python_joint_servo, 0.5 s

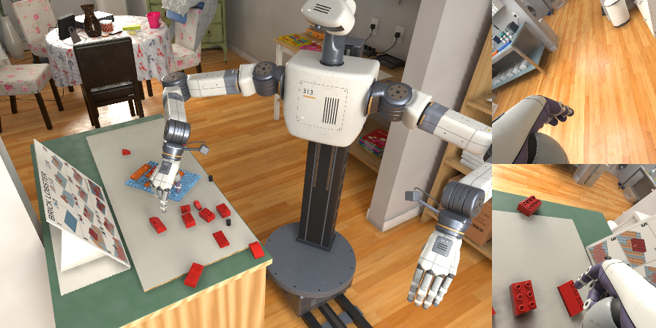R joints 64 72 -68 111 59 -64 37, 538 -353 92, -6 -7 -100, 99 8 -7, 52, tips 15 1 124, 15 92 125, 6 43 74, -10 40 66, -21 39 60. L joints 60 74 -59 102 72 -59 18, 565 394 127, 0 0 -100, -98 17 0, 96, tips 15 12 123, 21 -106 124, 4 -106 125, -13 -107 122, -28 -104 102. Torso joints 665. Base. Camera 1258 263 888, -73 -35 -58, -43 90 -1
right.servo_j([1.109, 1.260, -1.184, 1.945, 1.036, -1.123, 0.646])
right.gripper.move(0.052)
right.move_thumb(0.015, 0.001, 0.124)
right.move_index(0.015, 0.092, 0.125)
right.move_middle(0.006, 0.043, 0.074)
right.move_ring(-0.010, 0.040, 0.066)
right.move_little(-0.021, 0.039, 0.060)
left.servo_j([1.056, 1.298, -1.025, 1.788, 1.260, -1.027, 0.322])
left.gripper.move(0.096)
left.move_thumb(0.015, 0.012, 0.123)
left.move_index(0.021, -0.106, 0.124)
left.move_middle(0.004, -0.106, 0.125)
left.move_ring(-0.013, -0.107, 0.122)
left.move_little(-0.028, -0.104, 0.102)
torso.move(0.665)
base.move(0.000, 0.000, 0.000)

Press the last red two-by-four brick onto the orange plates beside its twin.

right.servo_j([1.239, 0.815, -1.246, 1.620, 0.950, -1.274, 0.644])
right.move_thumb(0.014, 0.000, 0.124)
left.servo_j([1.057, 1.299, -1.024, 1.788, 1.263, -1.029, 0.320])
torso.move(0.663)
